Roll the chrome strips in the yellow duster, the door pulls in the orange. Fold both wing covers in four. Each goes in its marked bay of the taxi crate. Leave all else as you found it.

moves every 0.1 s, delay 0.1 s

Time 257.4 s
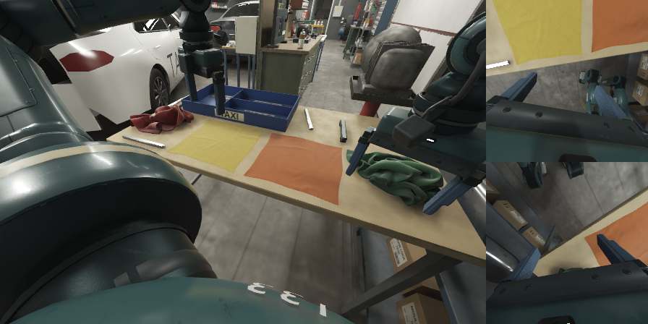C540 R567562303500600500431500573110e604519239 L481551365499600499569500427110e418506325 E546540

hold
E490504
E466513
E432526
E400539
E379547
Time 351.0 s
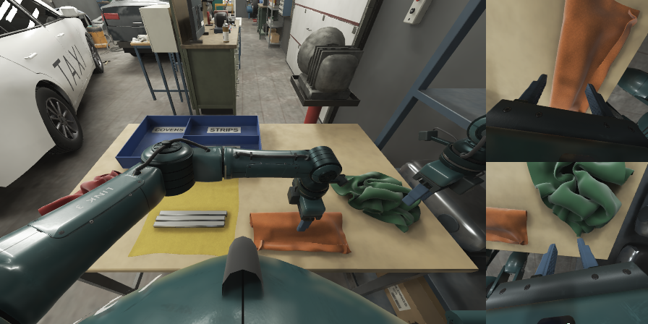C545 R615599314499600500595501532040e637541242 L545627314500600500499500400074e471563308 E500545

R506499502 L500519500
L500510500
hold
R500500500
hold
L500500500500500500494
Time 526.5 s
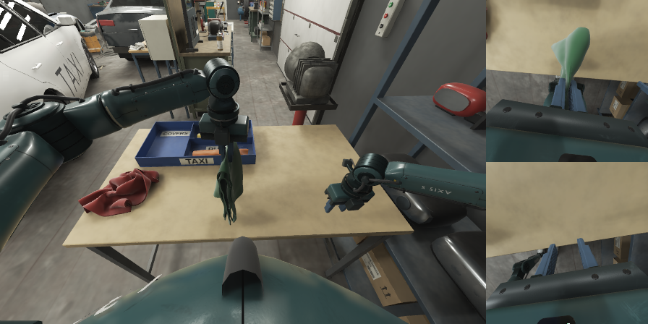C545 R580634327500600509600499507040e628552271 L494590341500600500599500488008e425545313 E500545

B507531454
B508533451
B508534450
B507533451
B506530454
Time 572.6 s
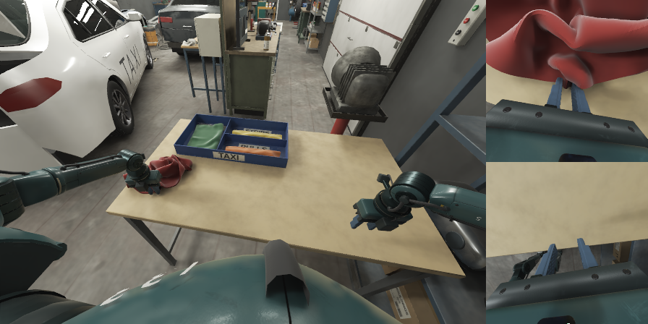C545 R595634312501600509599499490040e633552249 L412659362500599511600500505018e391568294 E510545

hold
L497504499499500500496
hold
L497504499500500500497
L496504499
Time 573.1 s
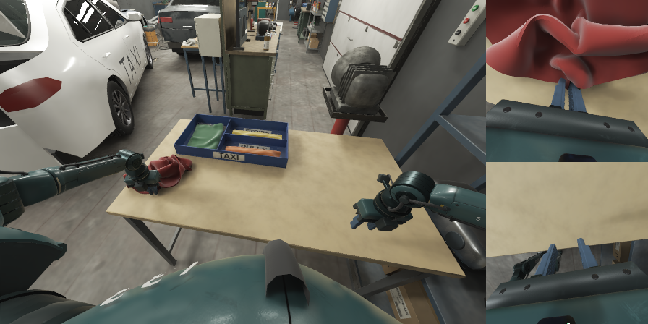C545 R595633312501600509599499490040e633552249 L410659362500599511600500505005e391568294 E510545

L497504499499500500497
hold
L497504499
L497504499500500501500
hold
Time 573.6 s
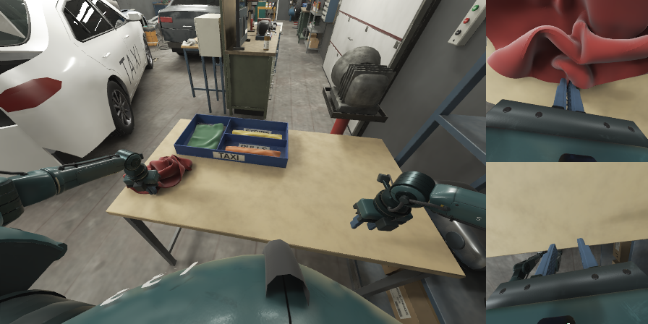C545 R595634312501600509599499490040e633552249 L410659362500599511600499505004e391568294 E510545

L498505498
hold
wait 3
L499499499499501500500
L499495498
L501489498499502500500
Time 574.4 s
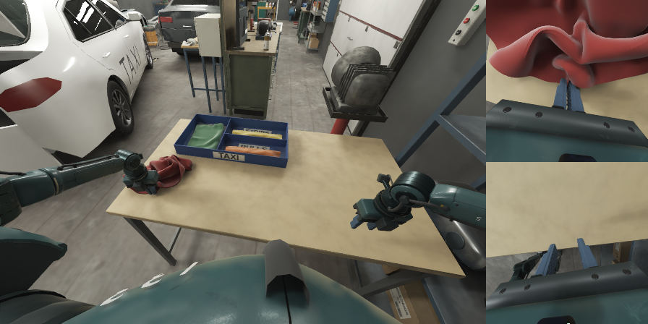C545 R595633312502600509599499490040e633552249 L410658362500599510600500504004e390567293 E510545

L503482498500503501500
L504477498500504500500
L504475498499505500500
L505474499500507500500
L508474499501508500500
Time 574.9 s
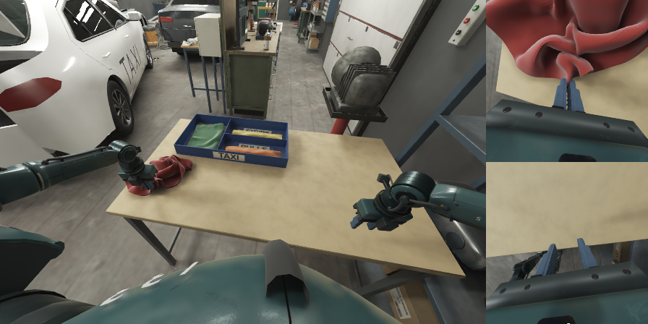C545 R595633312502600509599499490040e633552249 L412646361500599510600500496004e387562291 E510545

L509474499502509500500
L509475498502509501500
L509475498502509501500
L509474499501510500500
L509474499501510500500
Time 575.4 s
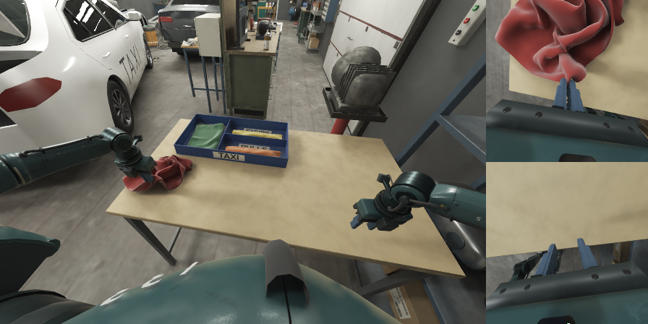C545 R595633312502600509599499490040e633552249 L417632360501599514598502479004e383557288 E510545

L509475499502509500500
L508478498502508500500
L508481499501507500500
L505486499500506501500
L504490499500504500500
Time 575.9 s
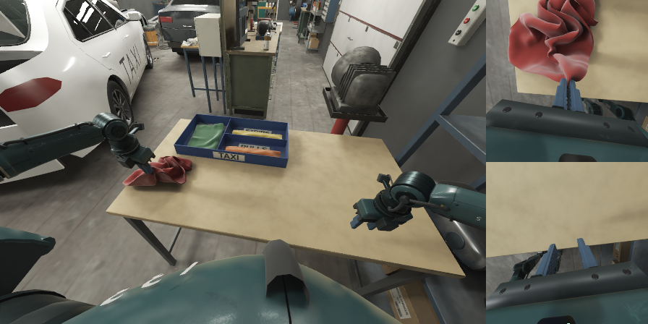C545 R595633312502600509599499490040e633552249 L420622359503599516594503467004e382554287 E510545

L502494500501502500500
hold
hold
hold
hold
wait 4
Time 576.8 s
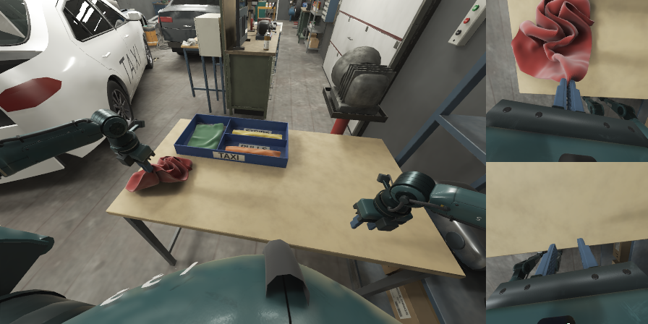C545 R595633312502600509599499490040e633552249 L421620359503599517593503464004e381553287 E510545

L502495500501502500500
L505489499502505501500
L508481499503508502500
L511475499504510502500
L514470499506512503500
L515466498507513503500e497490497
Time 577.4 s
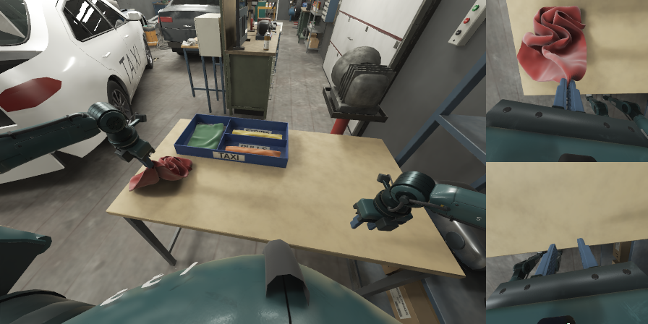C545 R595633312502600509599499490040e633552249 L424612359503598521589507455004e381551286 E510545

L516465498507513503500e498488499
L517464498506514503500e499491500
L517464498506514503500
L517464498506514503500
L517465498507514503500
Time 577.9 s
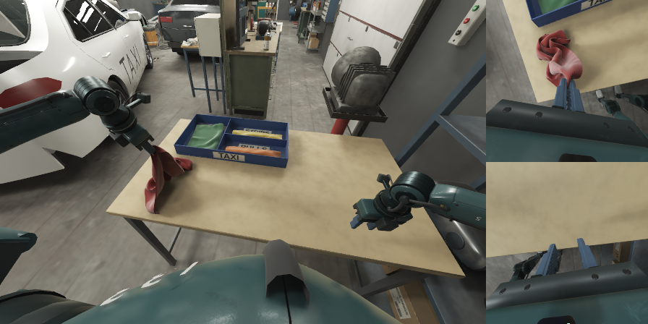C545 R595634312502600509599499490040e633552249 L433594358504595532575518436004e380547285 E510545

L518465498507514503500
L519465498507513504500
L520466498506512504500
L522468497506512504500
L524469496507511505500
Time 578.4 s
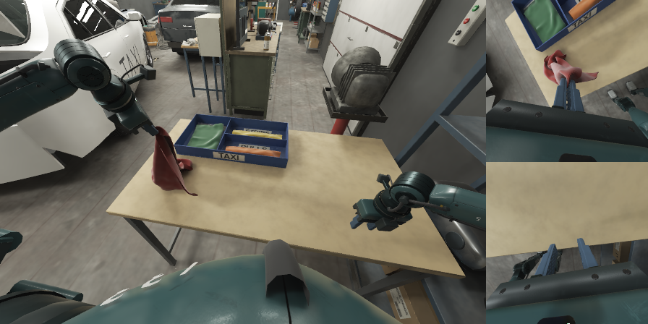C545 R595634312502600509599499490040e633552249 L444573356508590543554532422004e382544290 E510545

L525469495507510505500
L525469495507510505500
Re500501500 L525469496507510505500e513488517
L524469496507509505500
L524469495507510505500
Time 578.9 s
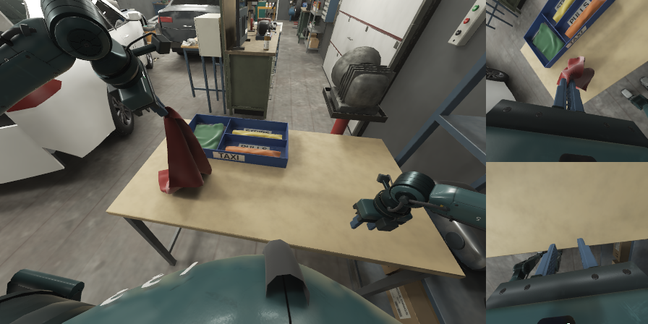C545 R595633312502600509599499490040e633552249 L457556354509584553535547419004e389539299 E510545

L525469495507510505500
L525469495506510505500
L525469496506510505500
L526471495507509505500
L527471495508508505500
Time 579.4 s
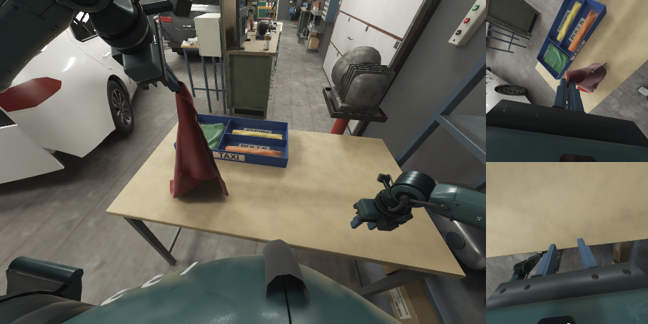C545 R595633312502600509599499490040e633552249 L470540351512579561515559421004e400531308 E510545

L529472495509507505500e521474510
L530474495509506504500e519470506
L530474494509505504500e520468504
L530474494509505504500e523471504
L530474495509506504500e524474503
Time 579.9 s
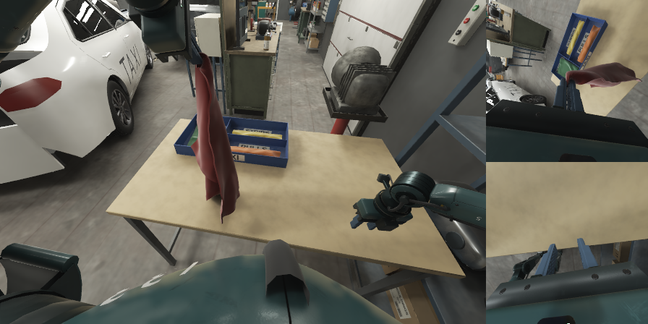C545 R595634312502600509599499490040e633552249 L486525348513569571501572430004e412516312 E510545

L530474495508506504500e523474501
L527476495508505503500e520474497
L523480495507504503500e518479497
L517485496506503502500
L512489498504502502500
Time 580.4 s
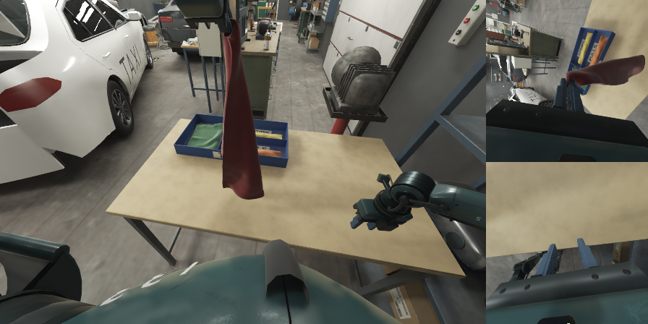C545 R595633312502600509599499490040e633552249 L500513345515560579491580441004e422505312 E510545

L506494499
L502498499501501500500
hold
hold
hold
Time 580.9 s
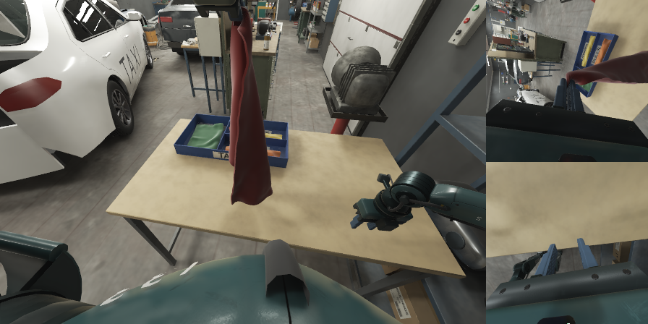C545 R595633312502600509599499490040e633552249 L502511345516557580489582444004e424504312 E510545

hold
hold
hold
hold
hold
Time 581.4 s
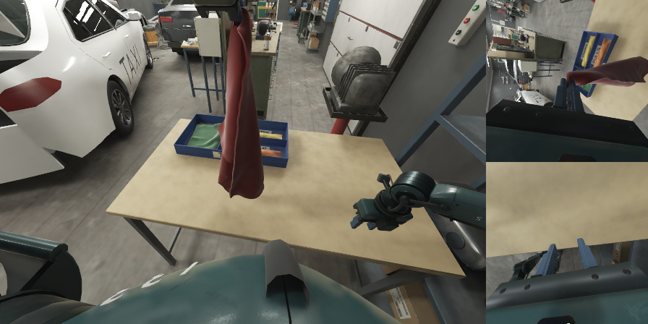C545 R595633312502600509599499490040e633552249 L502511345516558580489582444004e423504312 E510545

L500500500
hold
hold
hold
hold
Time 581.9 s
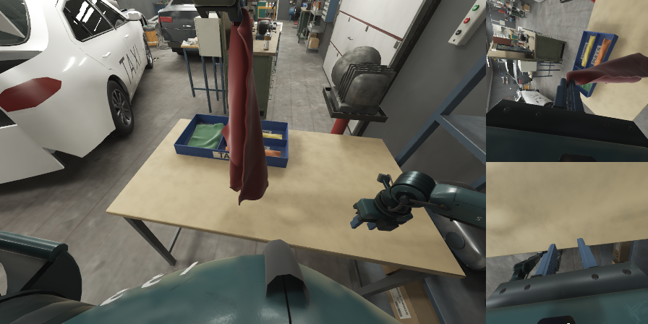C545 R595633312502600509599499490040e633552249 L502511345516558580489582444004e423504312 E510545

hold
hold
hold
hold
hold
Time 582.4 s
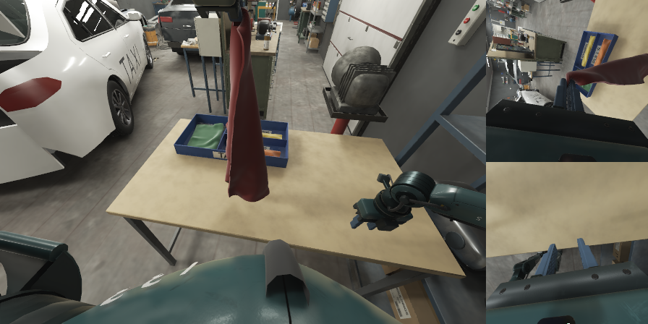C545 R595633312502600509599499490040e633552249 L502511345516558580489582443004e423504312 E510545

hold
hold
hold
hold
hold
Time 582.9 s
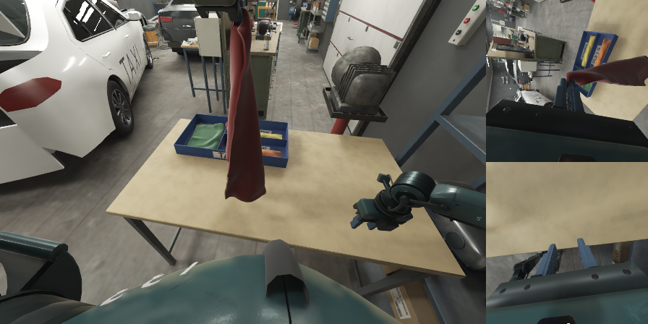C545 R595633312502600509599499490040e633552249 L502511345516558580489582443004e423504312 E510545

hold
hold
hold
hold
hold
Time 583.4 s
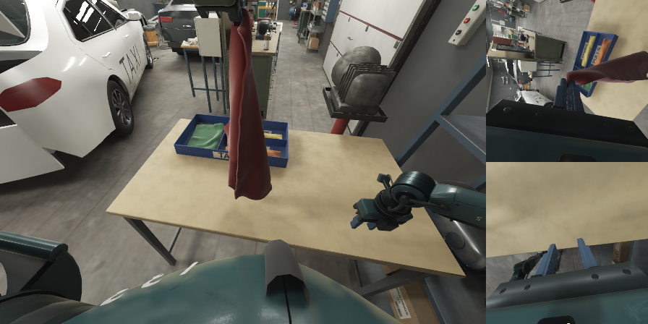C545 R595633312502600509599499490040e633552249 L502511345516558580489582444004e423504312 E510545

hold
hold
hold
hold
hold
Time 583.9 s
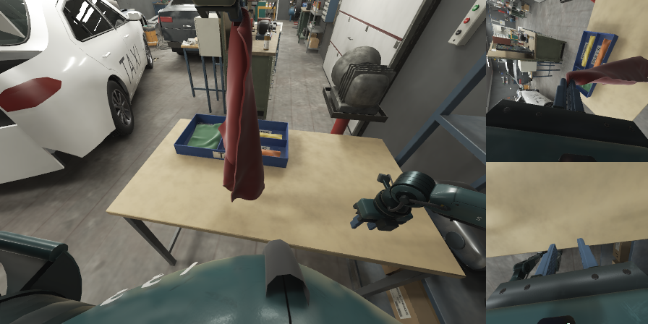C545 R595633312502600509599499490040e633552249 L502511345516558580489582444004e423504312 E510545

hold
hold
hold
hold
hold
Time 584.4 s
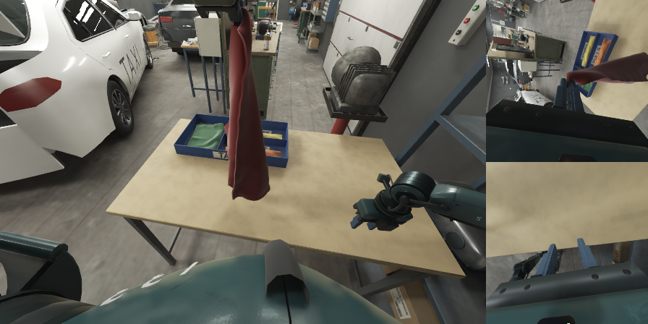C545 R595633312502600509599499490040e633552249 L502511345516558580489582444004e423504312 E510545

hold
hold
hold
hold
hold
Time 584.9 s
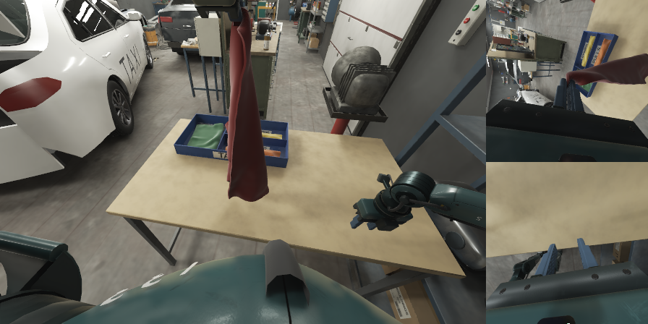C545 R595633312502600509599499490040e633552249 L502511345516558580489582443004e423504312 E510545

hold
hold
hold
hold
hold
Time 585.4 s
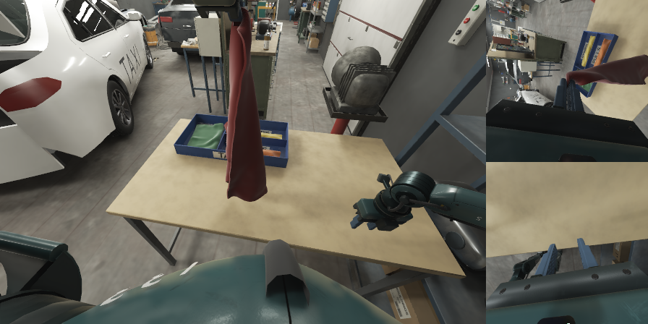C545 R595633312502600509599499490040e633552249 L502511345516558580489582444004e423504312 E510545

hold
hold
hold
hold
hold
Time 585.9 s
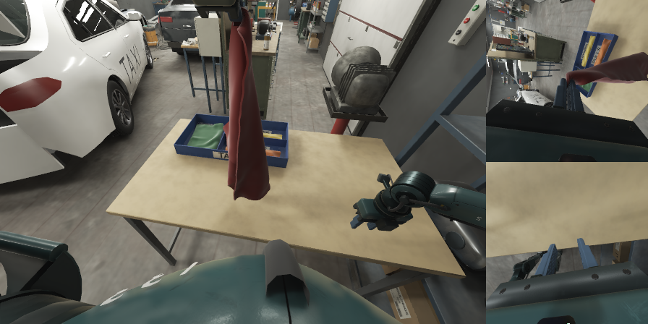C545 R595633312502600509599499490040e633552249 L502511345516558580489582443004e423504312 E510545

hold
hold
hold
hold
hold
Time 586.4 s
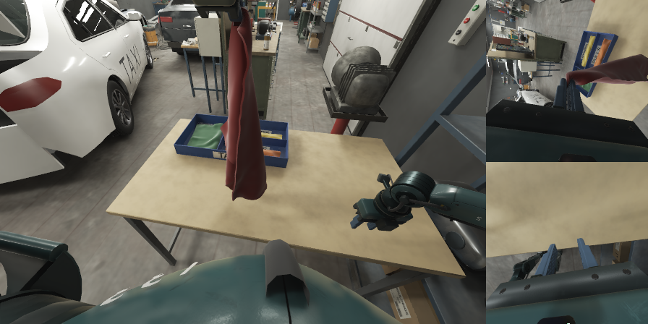C545 R595633312502600509599499490040e633552249 L502511345516558580489582444004e423504312 E510545

hold
hold
hold
hold
hold
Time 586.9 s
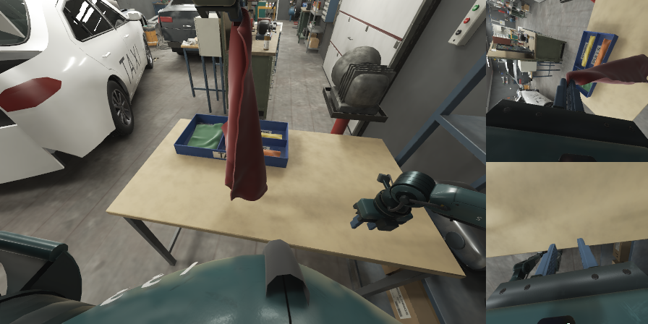C545 R595633312502600509599499490040e633552249 L502511345516558580489582444004e423504312 E510545

hold
hold
hold
hold
hold
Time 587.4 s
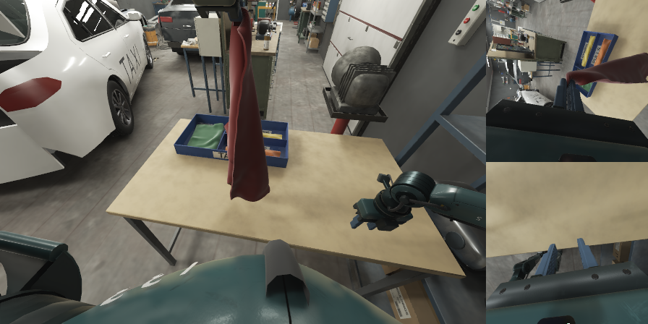C545 R595633312502600509599499490040e633552249 L502511345516558580489582444004e423504312 E510545

hold
hold
hold
hold
hold
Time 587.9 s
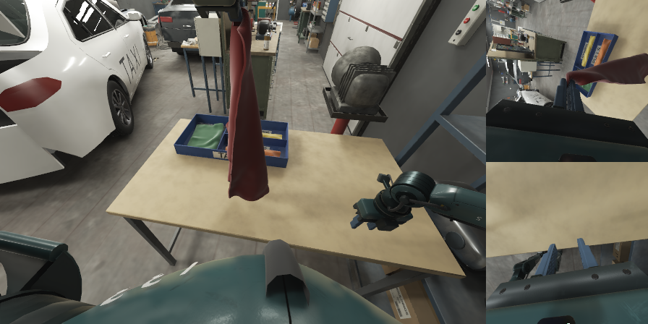C545 R595633312502600509599499490040e633552249 L502511345516558580489582443004e423504312 E510545

hold
hold
hold
hold
hold
